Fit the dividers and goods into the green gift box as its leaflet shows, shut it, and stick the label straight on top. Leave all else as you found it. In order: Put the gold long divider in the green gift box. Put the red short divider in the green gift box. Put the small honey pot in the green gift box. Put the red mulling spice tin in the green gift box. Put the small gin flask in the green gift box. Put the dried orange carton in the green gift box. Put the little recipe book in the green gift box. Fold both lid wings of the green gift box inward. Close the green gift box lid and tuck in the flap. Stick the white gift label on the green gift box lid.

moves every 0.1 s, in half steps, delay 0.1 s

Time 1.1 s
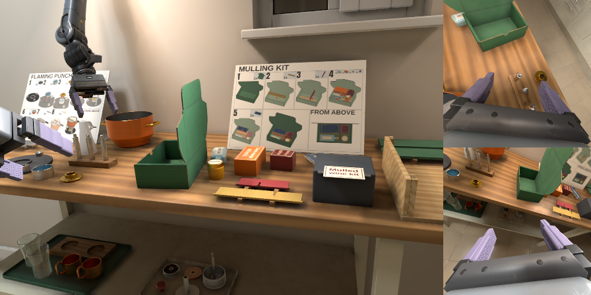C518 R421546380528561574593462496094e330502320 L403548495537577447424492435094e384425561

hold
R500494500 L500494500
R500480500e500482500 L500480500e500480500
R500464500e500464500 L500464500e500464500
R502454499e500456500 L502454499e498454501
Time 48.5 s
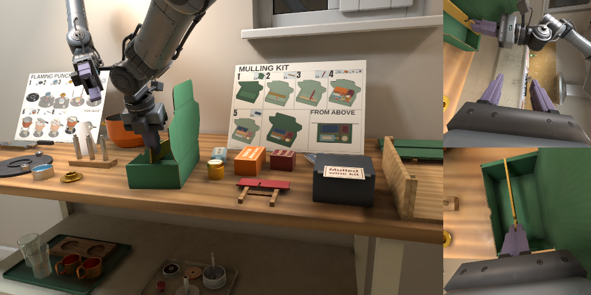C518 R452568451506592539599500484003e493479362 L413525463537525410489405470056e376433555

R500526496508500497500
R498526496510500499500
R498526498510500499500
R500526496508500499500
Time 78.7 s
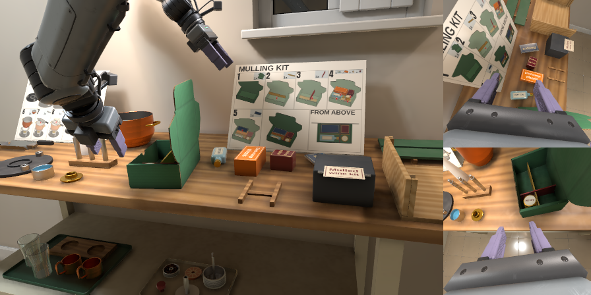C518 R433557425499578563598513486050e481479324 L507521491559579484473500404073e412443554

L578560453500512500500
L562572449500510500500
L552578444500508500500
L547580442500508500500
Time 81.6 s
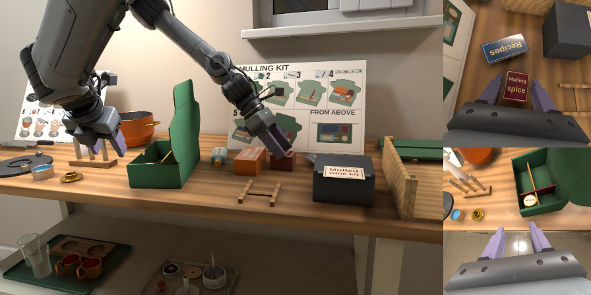C518 R433557425499578563598513486050e481479324 L538576460556579474458500409055e448475510

L502500500500500500495
hold
L500500500500500500495
hold
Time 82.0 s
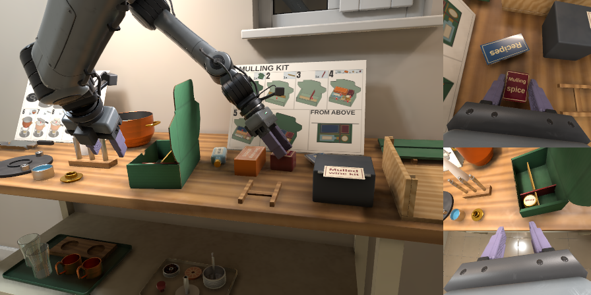C518 R433557425499578563598513486050e481479324 L538576460556579474458500409049e448475510

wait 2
L500482500
L500462502
L500446504
L495438506
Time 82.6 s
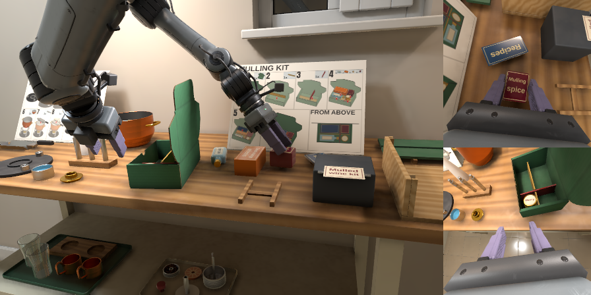C518 R433557425499578563598513486050e481479324 L538570461556579475458500409049e447472515

L486436519498498500500
L475440538
L461444557498498500500
L452444570
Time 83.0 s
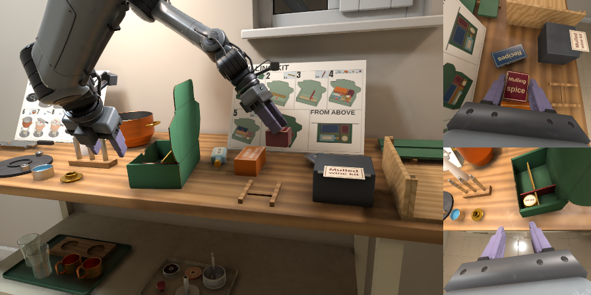C518 R433557425499578563598513486050e481479324 L534557467556579475460500409049e440466529

L446446577498498500500
L446446577498496500500
L446446577
L446446577498498502500
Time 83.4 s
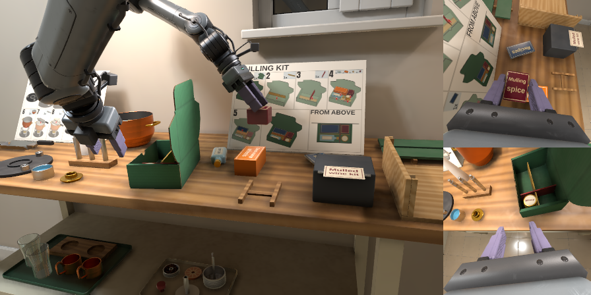C518 R433557425499578563598513486050e481479324 L522544483557578475462499407049e425456545

L446448577498498502500
L446446579498496500500
L446446577
L444448575498498500500
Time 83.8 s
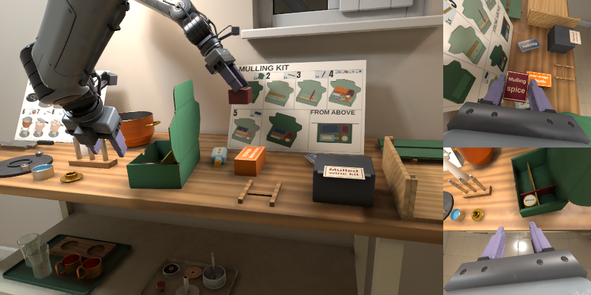C518 R433557425499578563598513486050e481479324 L509532501557579476464497407049e409443555

R500500500 L435450568498496502500
L423454559496494502500
L411462541496492500500
L401472522494490500500
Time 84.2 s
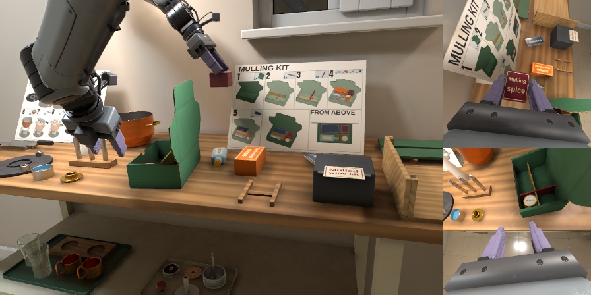C518 R433557425499578563598513486050e481479324 L494521515557579476468495405049e390429559

L396482503494488502500
L395492487494488502500
L401506466494490500500
L414518449494490500500
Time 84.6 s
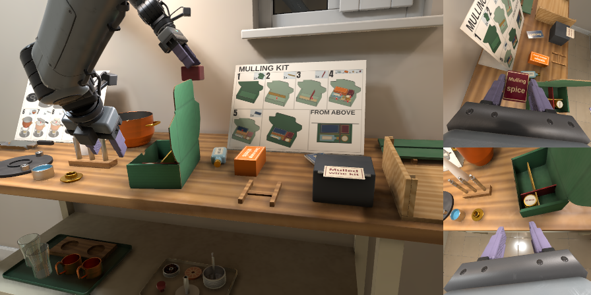C518 R433557425499578563598513486050e481479324 L471518514558578478476491403049e375417557

L436532429496492500500
L461544417496494502500
L482552407
L496556406500498500500e554598496
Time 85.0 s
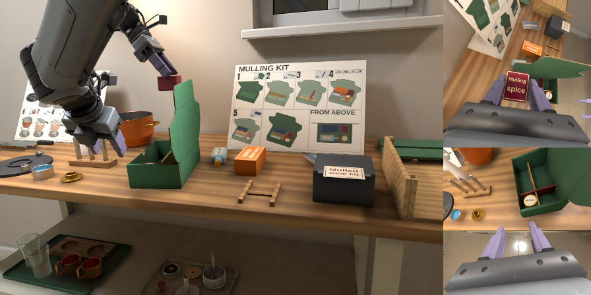C518 R433557425499578563598513486050e481479324 L459526498558578479482488402049e379426557

L502556405500498500500
L504554407498498500500
L502556405498498500500
L502556405
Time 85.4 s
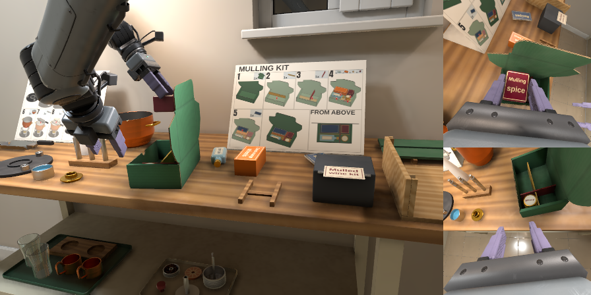C518 R433557425499578563598513485050e481479324 L459539477559578479483487402049e391450552

L502556407500498500500
L503552413
L504544423
L503536436498498500500
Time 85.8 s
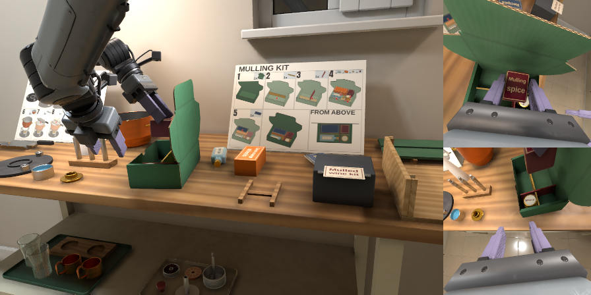C518 R433557425499578563598513486050e481479324 L460551457559578480484487402049e397470539

L500528454e519540462
L502518470
L501508486
L500502496
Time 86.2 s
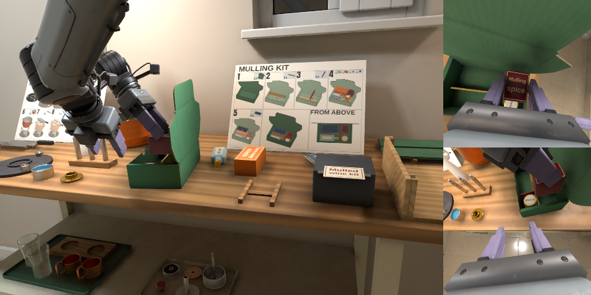C518 R433557425499578563598513485050e481479324 L460556448559578480485486402049e400476533

hold
hold
hold
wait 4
L512510499
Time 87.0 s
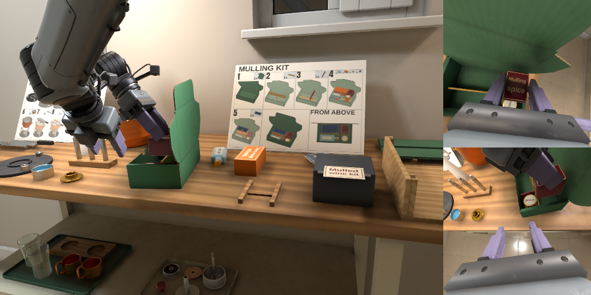C518 R433557425499578563598513486050e481479324 L460556448559578480485486402049e400476533

L522522498502500498500
L518530497
L506536500
L502536502
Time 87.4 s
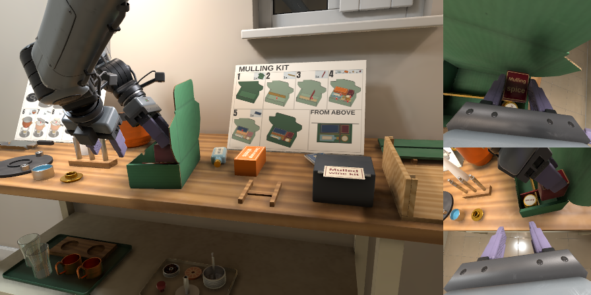C518 R433557425499578563598513485050e481479324 L464563447560578480485487402049e402479530

L500534502
L500532502
L500528502
L500524502
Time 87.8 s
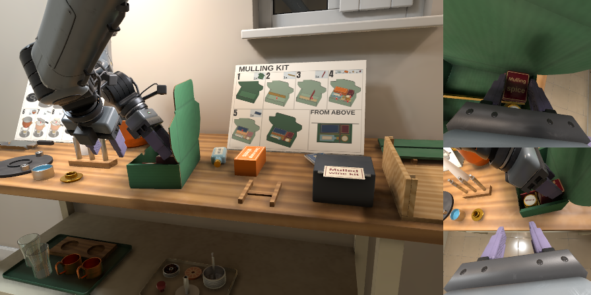C518 R433557425499578563598513486050e481479324 L464570448560578480485487402049e403481528

L500522500500500500510
L500512500500500500508
L500504504
hold
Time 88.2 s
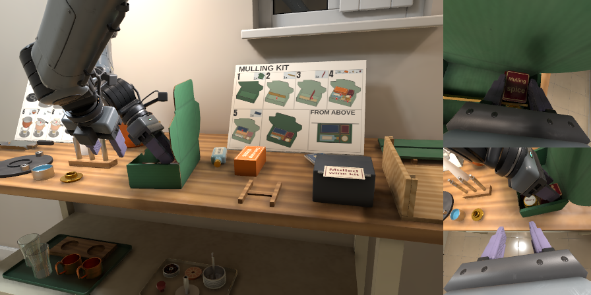C518 R433557425499578563598513486050e481479324 L464573448560578480485487402049e403482527

hold
hold
hold
hold
R505500486 L500482504
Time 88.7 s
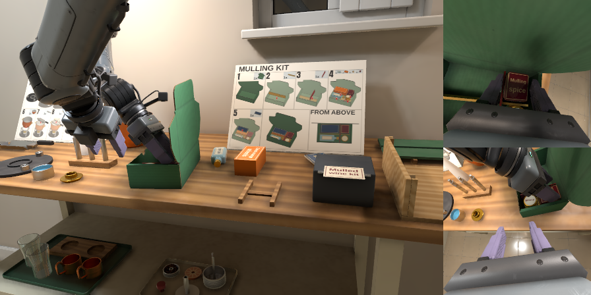C518 R433557425499578563598513486050e481479324 L464573448560578480485487402057e403481527

R510500471 L500464506
R515500457 L498452506
R518500444 L495444506500500500495
R517500442 L484432505498502500500
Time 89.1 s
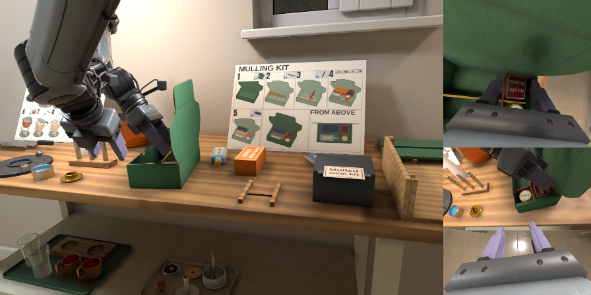C518 R436557416499578563598512486050e481474316 L463563450560578480485487402057e401478532

R518500446 L476422504494508500500
R513500461 L474410502488516501500
R508500473 L480400502482522501495e489418567
R505500488 L489394509478526502500e492398571
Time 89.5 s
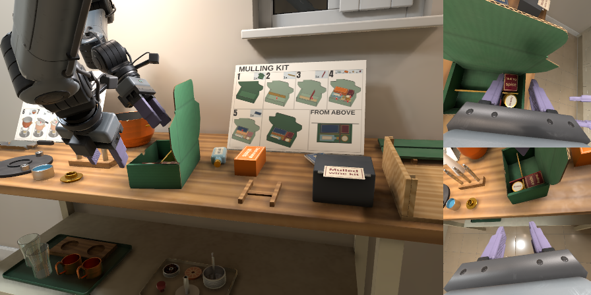C518 R439557406499578563598513486050e481467309 L458543450556576468475479406047e398465544

L499394514476528502495e489390567
L516400521474530504500
L533410529472530506500
L549426540475530508500
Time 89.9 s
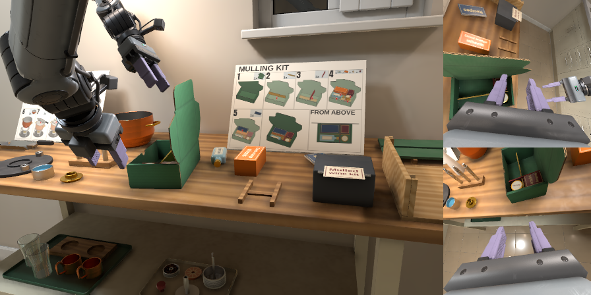C518 R439557406499578563598513486050e482467309 L462521455545569443456461419042e396442556

L564444547479528510500
L580464548485526509500
L588480547489526507500
L594496542497526506500
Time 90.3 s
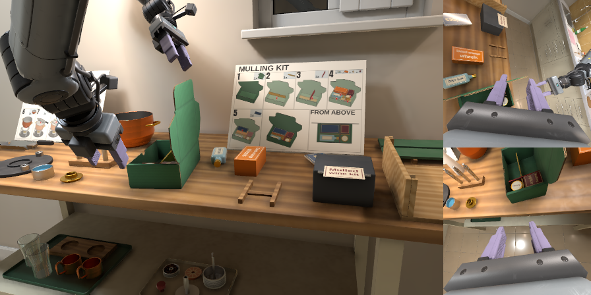C518 R439557406499578563598512485050e482467309 L478512465528563427444449435042e404436557

L595512538504524506500e599508484
L595530528512526501500e612508475
L588548519522528498500
L575564508532530497500
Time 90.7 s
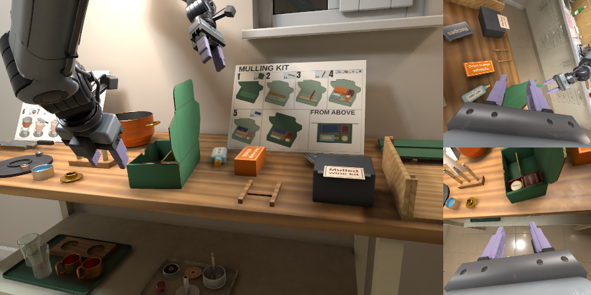C518 R439557406499578563598512485050e481467309 L498518472512569429432454443042e428438552

L562572499540532495500
L543578490544530494500
L527580486544530492500
L513580485544530492500
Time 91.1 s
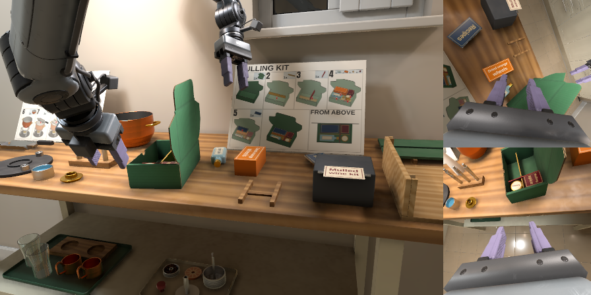C518 R439557406499578563598512485050e482467309 L508535470501587452418473450042e451440538

L503578484544530492500
L491578485540534493500
L481578488538536493500
L473578492533538491500
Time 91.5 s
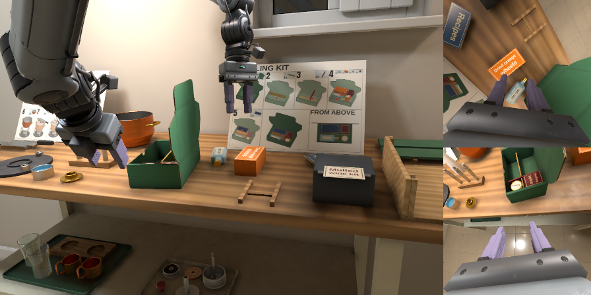C518 R439557406499578563598512486050e482467309 L507552467497598480406491467042e464443523

L466578497527542492500
L462570505522540494500
L465558509516536495500
R500500500 L473542510508528497500
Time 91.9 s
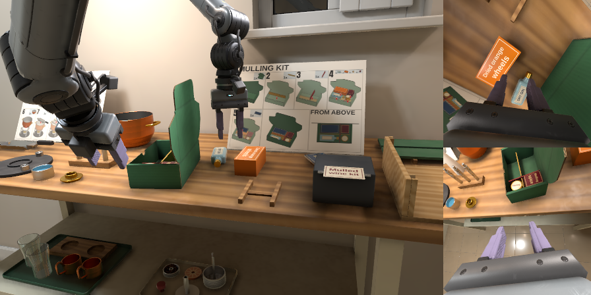C518 R439557406499578563598513486050e482467309 L500568467499600498400499496042e467449514

L481528510504518498500
L490514505502510498500
hold
hold
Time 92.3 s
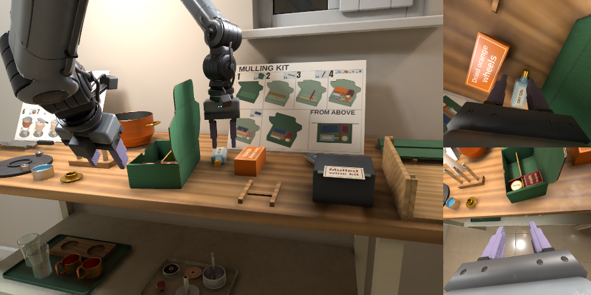C518 R439557406499578563598513486050e482467309 L497572469500600500400500506042e466451513

hold
L492510501500500500495
L482522501
L476532502
L478534502500500500495
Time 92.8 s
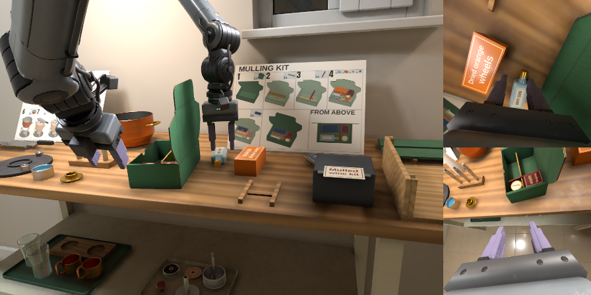C518 R439557406499578563598513486050e482467309 L494575469500600500400500506037e465453513

L484532501500502500495
L492528501500502500495
L498526500500500500496
L498522500
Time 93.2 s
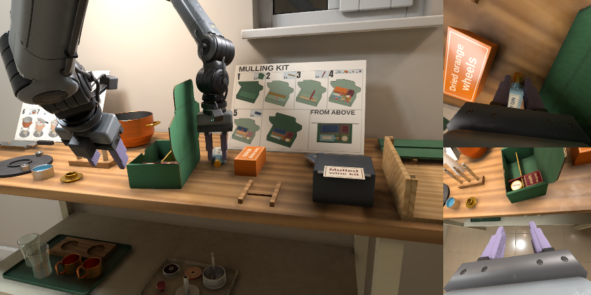C518 R439557406499578563598513486050e482467309 L491582469500600500400500507028e464457511

L500512502
hold
hold
L500500498500500500495
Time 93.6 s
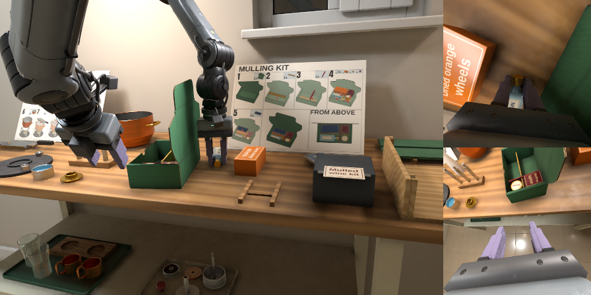C518 R439557406499578563598513486050e482467309 L491584469500600500400500506028e463458510

hold
L500500500500500500495
hold
L500500500500500500495
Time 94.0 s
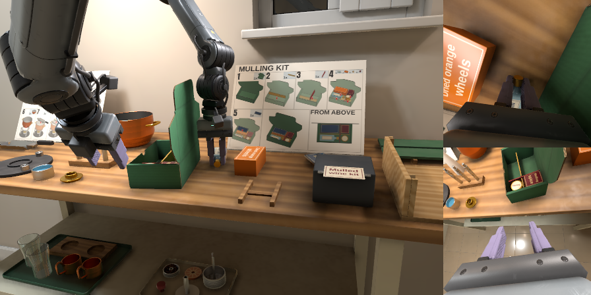C518 R439557406499578563598513486050e482467309 L491584469500600500400500506021e463458510

hold
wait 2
L500484500
L502468500
L506454502
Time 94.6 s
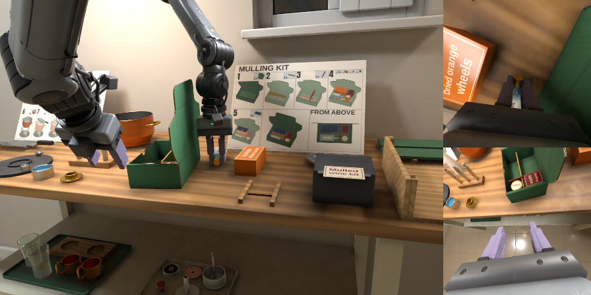C518 R439557406499578563598513486050e482467309 L491581469500600500400500506020e464456512

L508444499
L510440497500500500505
L512444499
L510456501
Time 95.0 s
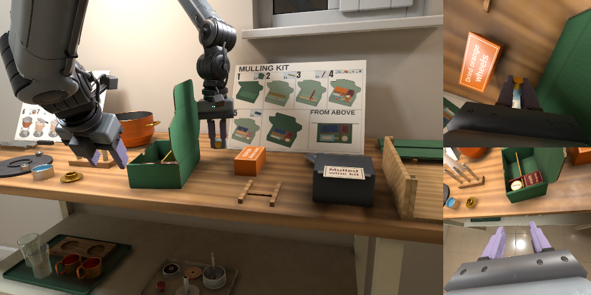C518 R439557406499578563598513486050e482467309 L494568469500600500400500506019e465448516

L506468500
L502484498
L502494500
hold
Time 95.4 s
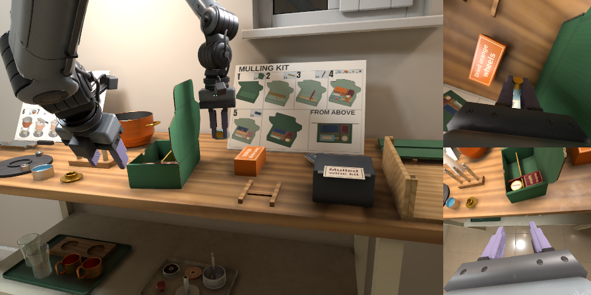C518 R439557406499578563598513486050e482467309 L494564469500600499400500506019e466446518

hold
L498482500502500500492
L496464500
L496444500
L494430500
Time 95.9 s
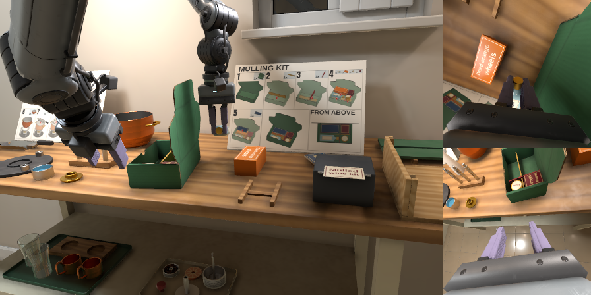C518 R439557406499578563598513486050e482467309 L494559469500600500400500506019e466442520

L494414500
L492402499
L492396499
L490394499500502502500e500432520
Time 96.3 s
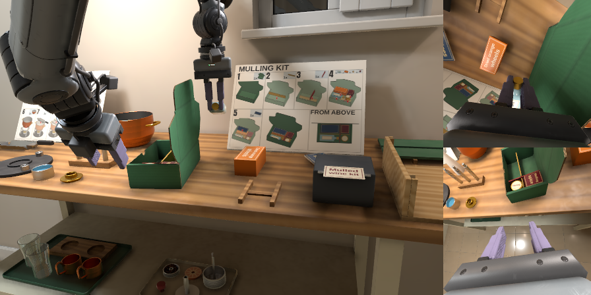C518 R439557406499578563598513486050e482467309 L492539468500600500400500506019e466430526

L490394499e497432518
L486398497e493436519
L465408495500502500500e493440515
L441422493500504500500e491432509
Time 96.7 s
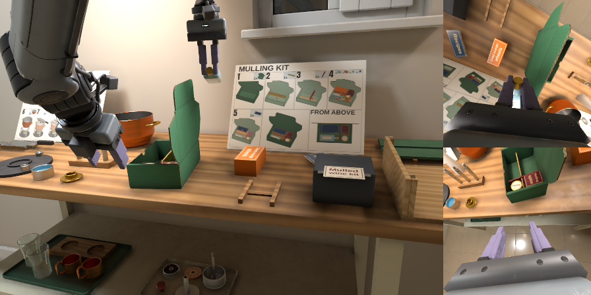C518 R439557406499578563598513486050e482467309 L489516468500600500400500507019e464415531

L417452489500506502500e493448507
L405484488502506502500
L407524488500504502500
L421556488500504502500
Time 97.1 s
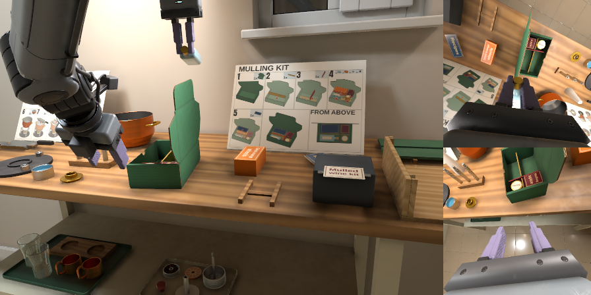C518 R439557406499578563598513486050e482467309 L471508465500600500401500511019e463411532

L439578491
L455592494500502500500
L462598497e488590497
L464598497e484586495
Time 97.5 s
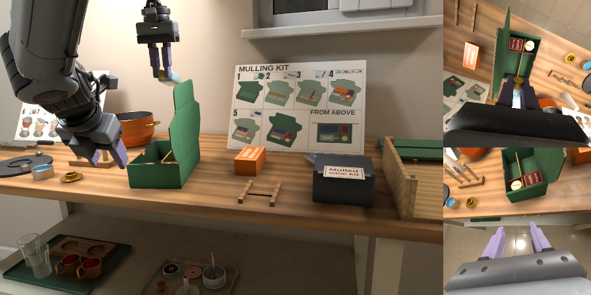C518 R439557406499578563598513486050e482467309 L458527464499600500401499513019e463428530

L463596495500502500500
L467590495
L470578496
L476562498e476552498
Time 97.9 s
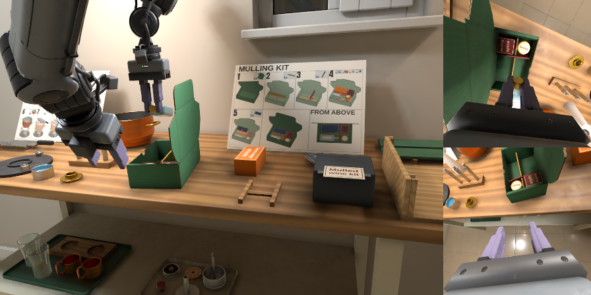C518 R439557406499578563598513486050e482467309 L450548463499600500401499514019e459444528

L484546499e478540500
L488530501
L494514500502502498500
L498504500
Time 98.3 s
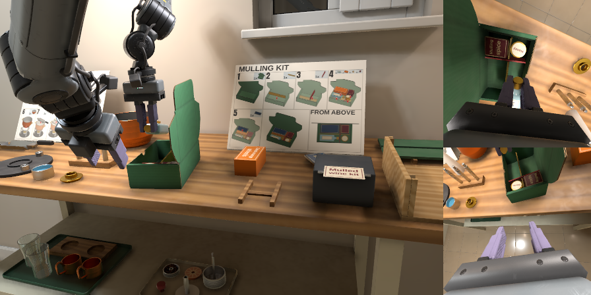C518 R439557406499578563598513486050e482467309 L447557462499600500401499514019e456450528

L500500500500500500500
hold
hold
L500514498e486518501
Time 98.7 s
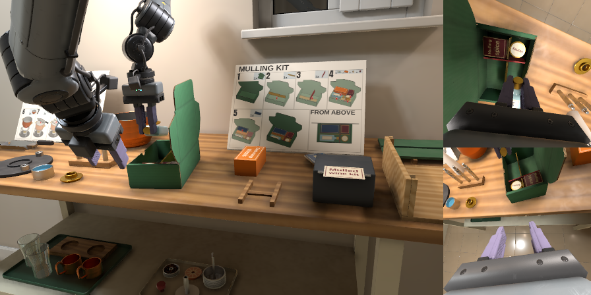C518 R439557406499578563598513486050e482467309 L446557462500600500401500515019e455450528

L500528498e474532504
L498534500e480528500
L500536500
L500536500
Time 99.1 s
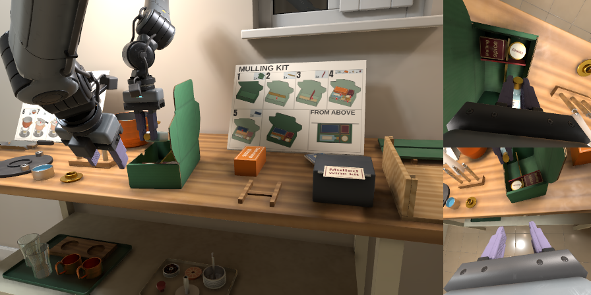C518 R439557406499578563598513486050e482467309 L446563462500600500401500515019e451456528

L500536500
L500532500
L500530498
L502526498
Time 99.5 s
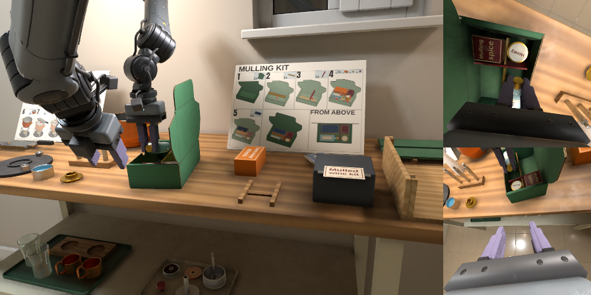C518 R439557406499578563598513486050e482467309 L446571462500600500401500515019e450460526

L502524498
L504522498
L502522498
L500524498
